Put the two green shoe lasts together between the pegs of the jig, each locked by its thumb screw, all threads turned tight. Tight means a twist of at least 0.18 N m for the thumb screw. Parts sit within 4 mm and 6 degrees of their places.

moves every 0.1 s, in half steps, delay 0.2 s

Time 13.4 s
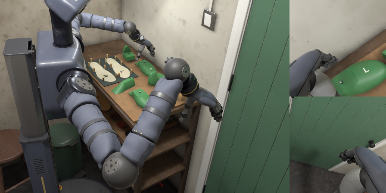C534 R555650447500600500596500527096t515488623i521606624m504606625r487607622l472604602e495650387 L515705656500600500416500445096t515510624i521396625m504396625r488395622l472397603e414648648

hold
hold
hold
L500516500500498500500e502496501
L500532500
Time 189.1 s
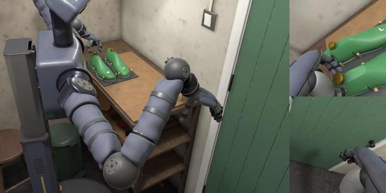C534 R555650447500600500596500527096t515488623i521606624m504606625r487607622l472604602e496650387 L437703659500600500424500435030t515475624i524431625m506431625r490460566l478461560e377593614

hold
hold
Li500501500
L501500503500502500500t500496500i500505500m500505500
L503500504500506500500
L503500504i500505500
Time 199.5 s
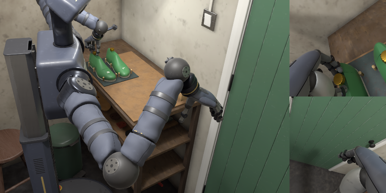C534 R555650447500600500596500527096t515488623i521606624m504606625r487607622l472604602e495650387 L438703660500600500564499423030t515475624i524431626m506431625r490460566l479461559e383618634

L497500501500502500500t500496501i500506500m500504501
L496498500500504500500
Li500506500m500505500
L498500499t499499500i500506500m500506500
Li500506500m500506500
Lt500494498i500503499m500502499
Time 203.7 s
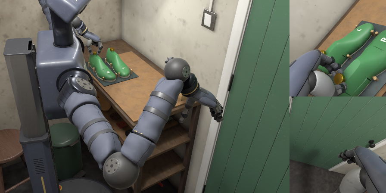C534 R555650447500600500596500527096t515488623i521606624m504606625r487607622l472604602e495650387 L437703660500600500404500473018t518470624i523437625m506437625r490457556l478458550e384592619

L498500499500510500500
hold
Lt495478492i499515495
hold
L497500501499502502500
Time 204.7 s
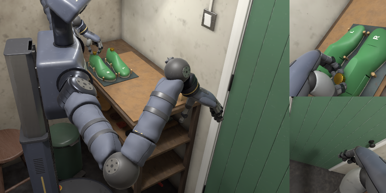C534 R555650447500600500596500527096t515488623i521606624m504606625r487607622l472604602e495650387 L437703660500600500401500489018t517470624i524437625m506437625r490457556l478458550e386592621

L497500501500504500500
hold
hold
L499500502502508501500
L499500502502516501500t493479492
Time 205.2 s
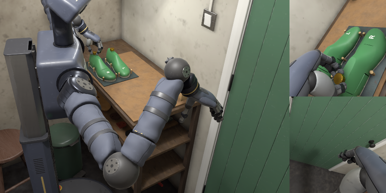C534 R555650447500600500596500527096t515488623i521606624m504606625r487607622l472604602e495650387 L437703660500600499400500497017t517469624i524438625m505437625r490457556l478458550e387593622

L497500501500518500500e501508507
L497500501499518502500
hold
L497500501500504500500
hold
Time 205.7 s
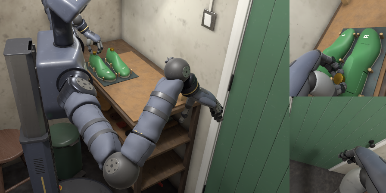C534 R555650447500600500596500527096t515488623i521606624m504606625r487607622l472604602e495650387 L437703660500600500401500510017t517469624i524438625m505437625r490457556l478458550e388594623

hold
L499500502500508500500
L499500502500516500500
L497500501500518500500t492479492m501511495
L497500501500516500500
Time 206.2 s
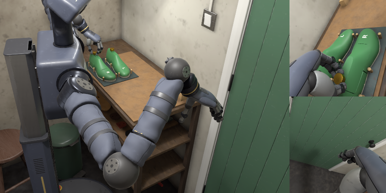C534 R555650447500600500596500527096t515488623i521606624m504606625r487607622l472604602e495650387 L437703660500600500401500514017t517469624i524438625m505437625r490457556l478458550e388594624

L497500501500512500500
hold
hold
L497500501502508501500
L497500501502516501500
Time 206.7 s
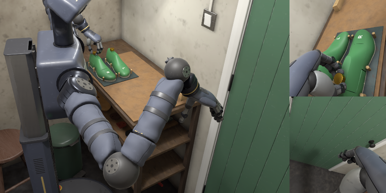C534 R555650447500600500596500527096t515488623i521606624m504606625r487607622l472604602e495650387 L437703660500600500403500523017t516469624i524438625m506437625r490457556l478458550e389595625

L497500501499518502500
L497500501499518502500
L497500501500512500500
hold
hold
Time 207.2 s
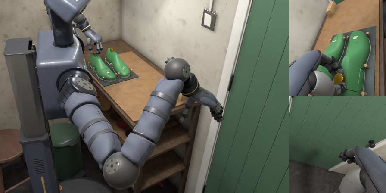C534 R555650447500600500596500527096t515488623i521606624m504606625r487607622l472604602e495650387 L437703660500600500406500535017t517469624i524437625m506437625r490457556l478458550e390596626

L497500501500508500500
L497500501500516500500
L497500501500520500500
L497500501500518500500
L497502501500512500500
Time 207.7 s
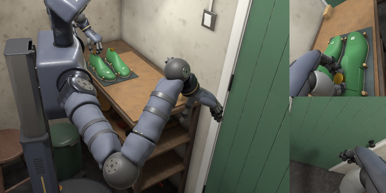C534 R555650447500600500596500527096t515488623i521606624m504606625r487607622l472604602e495650387 L437703660500600500408500540017t516469624i524437625m506437625r490457556l478458550e391597627

hold
hold
L497500501502510501500
L496500500502516501500
L496502500499518502500
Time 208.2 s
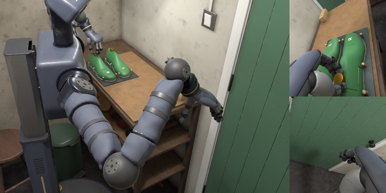C534 R555650447500600500596500527096t515488623i521606624m504606625r487607622l472604602e495650387 L437703660500600500412501547017t517469624i524437625m506438625r490457556l478458550e391598628

L497502501499518502500
L497502501500512500500
L496502500500506500500
hold
Lt497480493i497516494m500509496
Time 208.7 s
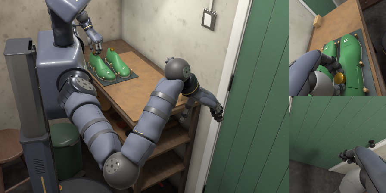C534 R555650447500600500596500527096t515488623i521606624m504606625r487607622l472604602e495650387 L437703660500600500419500558017t513469624i525437625m506438625r490457556l478458550e393599630

Lt497479493i497517494m500510496
L496502498500500500500t498478492
L499502497500496500500t498477492i496518494
L499502497500494500500t499477492
L497502496500496500500t499482495i497513496m500508497
Lt500494499i500504499m500503499
L498500499t501500500i501499500m500499500
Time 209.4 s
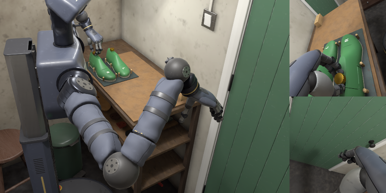C534 R555650447500600500596500527096t515488623i521606624m504606625r487607622l472604602e495650387 L437703660500600500417500556017t512470624i524437626m506438625r490457556l478458550e392599629

L498500499500498500500t501502500i501497500m500498500
L499502497500492500500t500503500i500496500m500496500
L499500497500490500500t500504500i500496500m500496500
L502500496500490500500t501506500i500492500m500492500r500502504l500502504
L501500498500486500500t502505500m500492500l500501503
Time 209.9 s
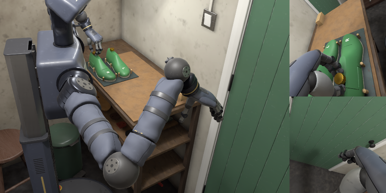C534 R555650447500600500596500527096t515488623i521606624m504606625r487607622l472604602e495650387 L437703660500600500415500553022t512472624i525435626m506436625r490457556l478458550e392598629

L500500500500484500500i499496500m500495500r500502507l501502506
Lm500499500r500500504l501501502
Lt501500500r500500502l501502503
Lt501500500r500500502l501501503
hold
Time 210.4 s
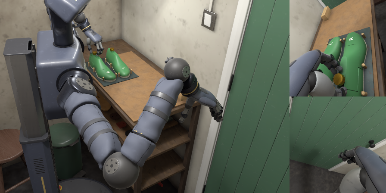C534 R555650447500600500596500527096t515488623i521606624m504606625r487607622l472604602e495650387 L437703659500600500410500543036t514478624i524428626m506427625r490459562l478460556e391597627

Lr500500502
Li500501500r500500502
Lt500496500i500505500m500504500r500501502l500499501
L502500501500502500500t500495500i500506500m500505500
L503500499500504500500t500495500i500506500
Lt500496500i500506500m500505500
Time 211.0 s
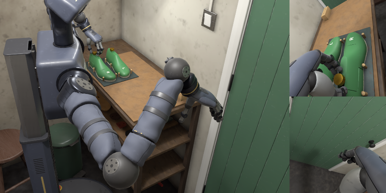C534 R555650447500600500596500527096t515488623i521606624m504606625r487607622l472604602e495650387 L437703659500600500410500543032t515476624i524430626m506430625r490460566l479461559e391597627

Lt500499500i500506500m500505500
L500500500t500501500i500506500m500505500
Li500506500m500505500
Li500501500m500505500
L500502500500502500500t500498500i500503499m500501500
L497502501500512500500t501487497i499507498m500503498r500500499l500500499
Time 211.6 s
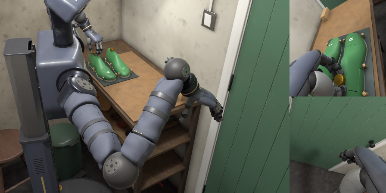C534 R555650447500600500596500527096t515488623i521606624m504606625r487607622l472604602e495650387 L438702659500600500411500545022t515475625i524438626m506437625r490460566l479461559e391597628

L497502501500522500500t502477494i498511496m500507496r500500497l500500497
L499502502500526500500t502479494m500508496l501500497
L499502502499526502500t501478493i498512495m499509496r500500497
L500502500499518502500t500476492i498514495m499510496r500500497l501499498
Lt500474491i497516494m499511495l501500498
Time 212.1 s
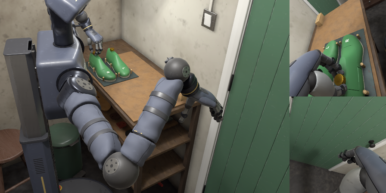C534 R555650447500600500596500527096t515488623i521606624m504606625r487607622l472604602e495650387 L438703659500600500417500556018t517472624i524439626m506439625r490460564l479461557e393599629

Lt499474490r500500497l500500498
Lr500499497l500500498
Ll500500498
Lt499475491r500499497l500499498
L500500500502508501500
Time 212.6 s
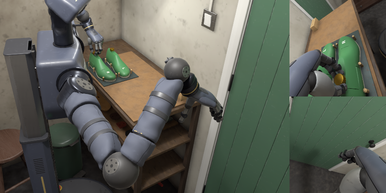C534 R555650447500600500596500527096t515488623i521606624m504606625r487607622l472604602e495650387 L438703659500600499422500563017t517472624i524439626m505440625r490460560l479460554e394600631

L500500500502514501500
L499502502500516500500t498474491r500499499l500499499
L497502501501516498500
L498502499500510500500
Lt496475491m501509496r500499499
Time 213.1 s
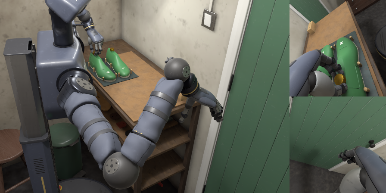C534 R555650447500600500596500527096t515488623i521606624m504606625r487607622l472604602e495650387 L438703660500600500427500569017t518472624i523439626m505440624r490459557l478459552e395600631

L499502502500502500500
Lt495475491r500499499
hold
L498502499502508501500
L497502501500516500500t494475491
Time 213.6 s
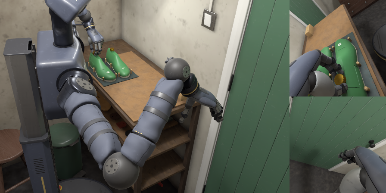C534 R555650447500600500596500527096t515488623i521606624m504606625r487607622l472604602e495650387 L438703660500600499430500572017t518472624i523439626m506440624r490458556l478459551e395601632

L497502501500518500500
L499502502500518500500t493475491
L499502502500512500500
Lt491475491
hold
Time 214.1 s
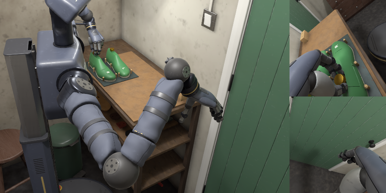C534 R555650447500600500596500527096t515488623i521606624m504606625r487607622l472604602e495650387 L438703660500600499440500580017t519471624i524439626m506440624r490457556l478459551e396602633

hold
L498502499502510501500
L498502499502516501500t490475490i498515495
L499502502500518500500
L499502502500518500500
L499502502500512500500t489475490
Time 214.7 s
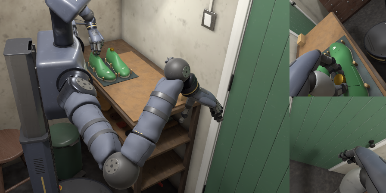C534 R555650447500600500596500527096t515488623i521606624m504606625r487607622l472604602e495650387 L438703660500600500446500584017t519471624i524440626m506440625r490457556l478459551e396602633

hold
hold
hold
L496502498500500500500
L496502498500498500500
L497502496500496500500
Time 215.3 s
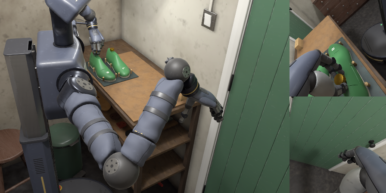C534 R555650447500600500596500527096t515488623i521606624m504606625r487607622l472604602e495650387 L438703660500600500450500587016t519471624i524440626m506440625r490457556l478459551e397604634

L497502496500496500500
L497502496
Lt489475490i497513495
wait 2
Lt494487496i499507498m500505498
Lt501500500i501500500m500501500
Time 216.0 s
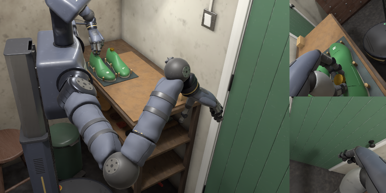C534 R555650447500600500596500527096t515488623i521606624m504606625r487607622l472604602e495650387 L438703659500600500447500585017t517471624i524440626m506439625r490457556l478459551e396603634

Lt500501500i500498500m500499500
Lt500502500i500497500m500498500
Lt500503500i500496500m500497500
L500500500500500500500t499508500i500489500m500492500r500501502l500501501
Lt498510500i500489500m501489500r500503503l500501504
Lt497510500i499492500m501492500r500502506l500501503
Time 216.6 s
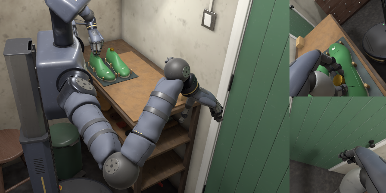C534 R555650447500600500596500527096t515488623i521606624m504606625r487607622l472604602e495650387 L437703659500600500448500585022t517474624i524437626m506436625r490457556l478459551e396603634

Lt498505500r500501504l501501505
Lt499500500r500500503l500500503
L500490500t500496500r500500502l500500503
L500472500r500500502l500500502
L500450500t500497500r500500502
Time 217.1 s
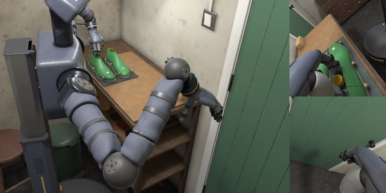C534 R555650447500600500596500527096t515488623i521606624m504606625r487607622l472604602e495650387 L437703659500600500447500585042t515484624i524427626m506427625r490460562l478460556e396603634

L501430498r500500502
L499428497r500500502l501500501
L498440499r500500502
L499462502
Ll500501501
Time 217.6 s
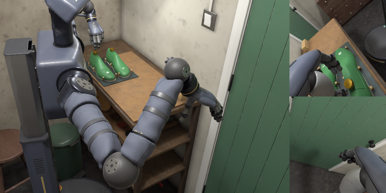C534 R555650447500600500596500527096t515488623i521606624m504606625r487607622l472604602e495650387 L437688659500600500447500585038t515480624i524427626m506427625r490460565l478460559e395595628

hold
hold
hold
hold
hold
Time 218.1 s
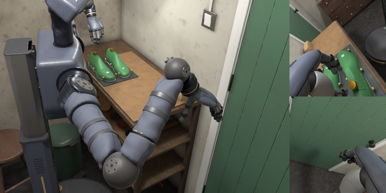C534 R555650447500600500596500527096t515488623i521606624m504606625r487607622l472604602e495650387 L437684659500600500447500585038t515480624i524427626m506427625r490460566l479461560e395593626

L498500499
hold
hold
hold
hold
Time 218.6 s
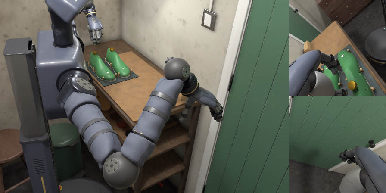C534 R555650447500600500596500527096t515488623i521606624m504606625r487607622l472604602e495650387 L437684659500600500447500585038t515480624i524427626m506427625r490460566l479461560e395593626

hold
hold
hold
hold
hold
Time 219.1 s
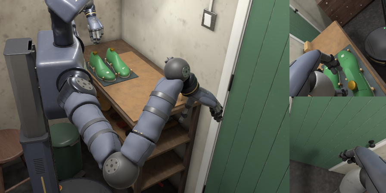C534 R555650447500600500596500527096t515488623i521606624m504606625r487607622l472604602e495650387 L437684659500600500447500585038t515480624i524427626m506427625r490460566l479461560e395593626

done
